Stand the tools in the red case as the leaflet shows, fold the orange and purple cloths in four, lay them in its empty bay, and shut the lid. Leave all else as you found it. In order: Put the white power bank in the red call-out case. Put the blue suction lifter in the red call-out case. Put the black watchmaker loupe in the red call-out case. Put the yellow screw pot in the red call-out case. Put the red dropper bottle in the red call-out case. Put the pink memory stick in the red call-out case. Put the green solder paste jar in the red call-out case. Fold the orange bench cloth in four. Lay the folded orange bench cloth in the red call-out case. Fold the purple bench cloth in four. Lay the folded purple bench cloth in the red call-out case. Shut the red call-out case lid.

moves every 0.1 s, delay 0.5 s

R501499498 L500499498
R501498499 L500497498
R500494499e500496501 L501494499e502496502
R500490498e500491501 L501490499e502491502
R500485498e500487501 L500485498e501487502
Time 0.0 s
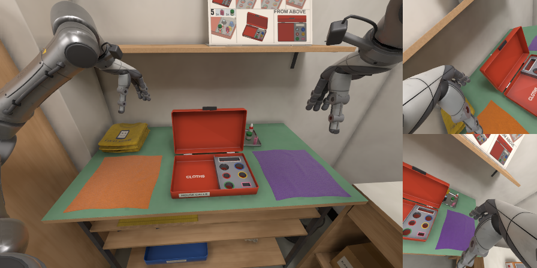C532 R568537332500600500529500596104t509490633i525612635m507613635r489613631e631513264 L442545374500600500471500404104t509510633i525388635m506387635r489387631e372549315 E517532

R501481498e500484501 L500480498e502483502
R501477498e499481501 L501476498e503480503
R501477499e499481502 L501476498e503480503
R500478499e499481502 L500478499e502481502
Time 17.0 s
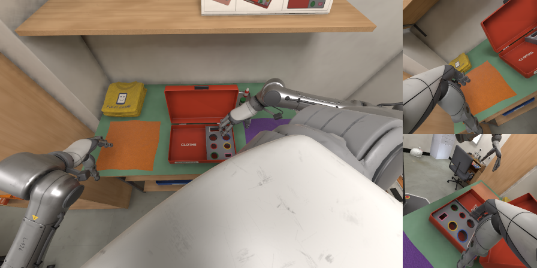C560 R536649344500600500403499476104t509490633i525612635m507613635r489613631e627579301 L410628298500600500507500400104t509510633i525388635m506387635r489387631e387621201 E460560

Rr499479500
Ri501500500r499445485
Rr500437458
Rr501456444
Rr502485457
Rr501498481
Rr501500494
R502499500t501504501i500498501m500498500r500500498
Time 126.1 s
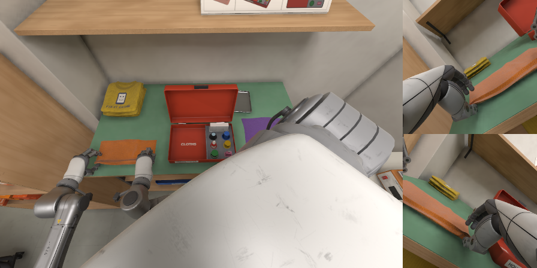C560 R437670315499584554498446584031t515531633i525578636m507578635r489544571e524641283 L377669314499585553502553415034t515472633i526421635m507421635r489456571e399627182 E460560

R501497497t497484502 L501497496t498512501
R502494494t497484502 L502494494t498511501
R502489493498498500500 L502489493499501501500
R502485494496496500500 L502484494497504501500t499504501
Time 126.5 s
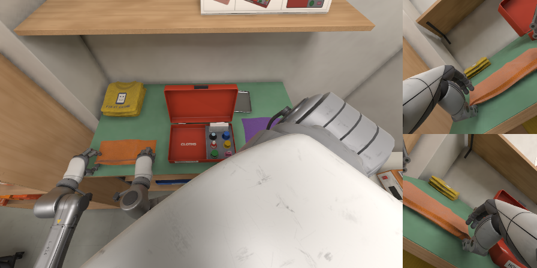C560 R437669315498584554498446584036t515527633i525579635m507579636r489544571e524641283 L377669314499585553502553415036t515474633i526421635m507421635r489457571e399627182 E460560

R501482499493493499500t501503500 L502481499493508501500t501496500
R501482503490489498500t502510499 L502481504490511501500t501492500
R501482506488487498500t502511499e512500516 L502481507488513501500
R501482508488487498500e510499518 L502482508487514501500
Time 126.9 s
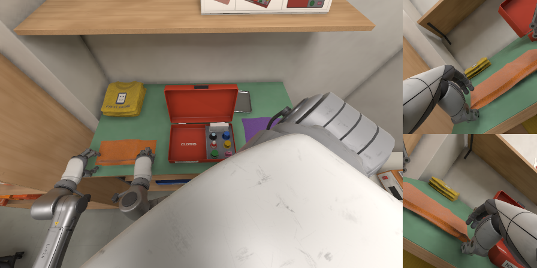C560 R437667313498585552497448585049t512513635i525579635m507579636r489544571e524641282 L377667312498585553501553415047t513485634i526421635m507421635r489457571e399626180 E460560

R501482510488487497500e507498518 L502481510487514502500
R501483513488486496500t500502500 L501481512487514503500t500499500
R500483516488486496500 L501481515487514504500
R501483518488487495500 L501482518487514505500e479468544
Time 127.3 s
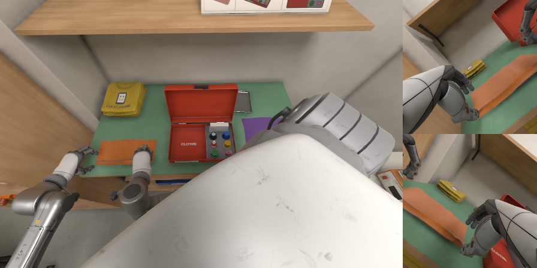C560 R437659313493592539483461590043t513519634i525579635m507579636r489544571e529641286 L378659312504591541488541410042t514479634i526421635m507421635r489457571e382614183 E460560

R500483519489487495500 L502482520488514505500
R500484519489487495500 L502482519489514505500
R501485516491488496500 L501484516490512504500
R501488511493491497500e496492526 L502488512492509503500
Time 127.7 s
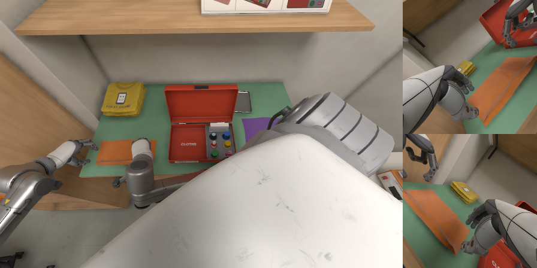C560 R436653318493598520462479590040t514523634i525579635m507579636r489544571e531640294 L378652316506597522467522408040t514478634i526421635m507421635r489457571e366596197 E460560

R501493506496495498500e497493521 L502492506496505502500
Re498496510
L501499499500500500500
L501499499
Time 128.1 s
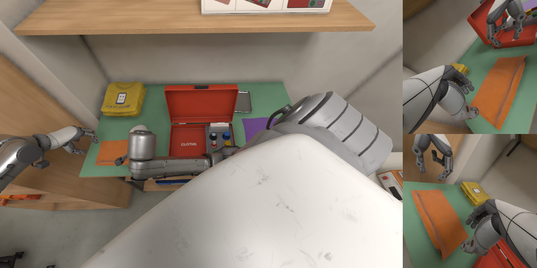C560 R436646325498600503444497583040t514523634i525579635m507579636r489544571e529638303 L378646323501600504448504415040t514478634i526421635m507421635r489457571e361585214 E460560

hold
hold
L502499501
R502500501 L502499501
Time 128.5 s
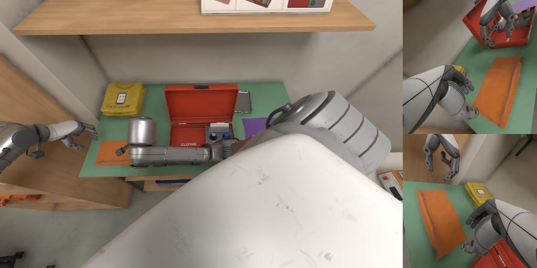C560 R436644326500600499440501580040t514523634i525579635m507579636r489544571e529636308 L378644325500600500444500417040t514478634i526421635m507421635r489457571e361582218 E460560

L502499501
hold
hold
R497501501500496500500 L504502498500504500500
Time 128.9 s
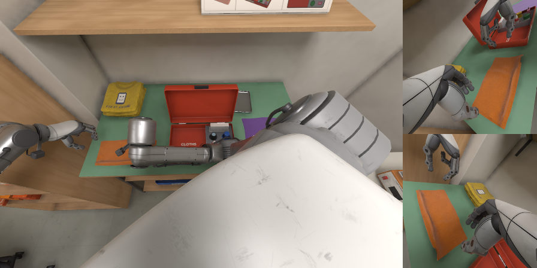C560 R436644326500600499440501580040t514523634i525579635m507579636r489544571e529636308 L378644325500600500445500417040t514478634i526421635m507421635r489457571e361583218 E460560

R493504503500490500500 L508504496500510500500
R490506505500486500500 L510506494500514500500
R489507507500484501500 L512507493500516500500
R489507507500482501500 L513508493499518500500
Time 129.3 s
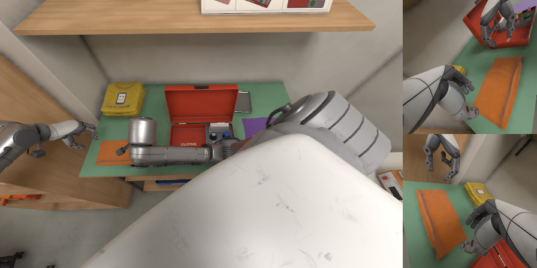C560 R436645327500600499440501580040t514523634i525579635m507579636r489544571e529636308 L378644325500600501445500417040t514478634i526421635m507421635r489457571e361583219 E460560

R488507506500482501500 L513508493499518501500
R487508506500482501500 L513507493500518501500
R488508507500482501500 L512507493500517500500
R488507507500482501500 L512508493499517500500
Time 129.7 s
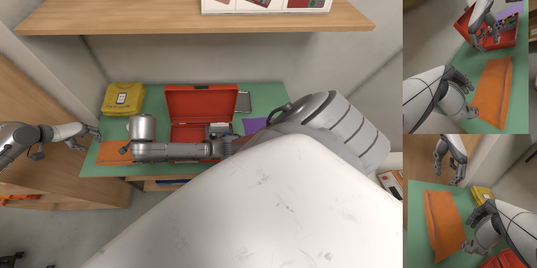C560 R432647329501600499426501568040t514523634i525579635m507579636r489544571e530634314 L382647323500600501430500429040t514478634i526421635m507421635r489457571e362583220 E460560

R487507506500482500500 L513508493499518500500
R487508506500482500500 L513507493499518500500
R487508506500482501500 L513508493499518500500
R487508506499482501500 L513508492500517500500
